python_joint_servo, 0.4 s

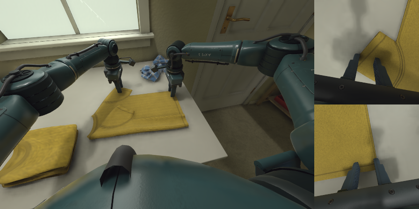R joints 92 36 -103 83 -87 79 -41, 527 -197 814, -1 0 -100, 100 -5 -1, 32. L joints 84 -2 -89 30 87 -85 -68, 620 56 814, 0 0 -100, -98 18 0, 32. Torso joints 304. Base. Head -14 49. Camera 104 -18 1229, 64 -16 -75, -24 -97 0
right.servo_j([1.597, 0.629, -1.795, 1.444, -1.518, 1.372, -0.711])
right.gripper.move(0.032)
left.servo_j([1.468, -0.034, -1.559, 0.524, 1.510, -1.492, -1.187])
left.gripper.move(0.032)
torso.move(0.304)
base.move(0.000, 0.000, 0.000)
head.move(-0.239, 0.847)

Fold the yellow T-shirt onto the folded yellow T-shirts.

right.servo_j([1.592, 0.630, -1.798, 1.446, -1.522, 1.366, -0.711])
right.gripper.move(0.020)
left.servo_j([1.462, -0.043, -1.560, 0.506, 1.509, -1.489, -1.196])
left.gripper.move(0.018)
